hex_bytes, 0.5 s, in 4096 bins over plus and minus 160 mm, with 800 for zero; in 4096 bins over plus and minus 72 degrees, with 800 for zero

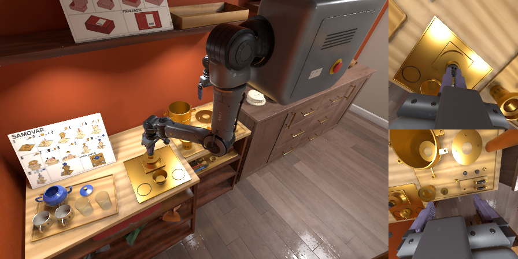R 96 640 1014, 0 100 0, 86 0 51, 94. L -220 826 739, -17 98 10, 52 0 85, 11. Base. Camera 1732, 2 67 74, 100 -3 0

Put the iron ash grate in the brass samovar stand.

8008008008008008000007DF80289E800800800FFF800800800
